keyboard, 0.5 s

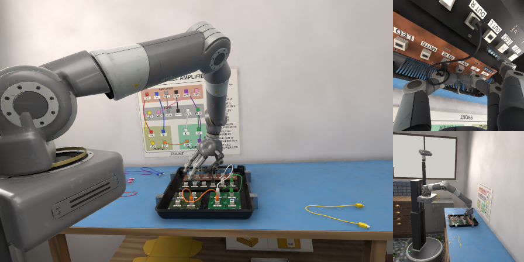R 15 387 975, -21 95 24, -91 -10 -39, 4, tips 0 -16 159, 30 94 177, 0 12 161, -30 95 177. Base. Camera 437, -2 19 98, 100 8 0

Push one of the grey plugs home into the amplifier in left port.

> q1 l1 x4
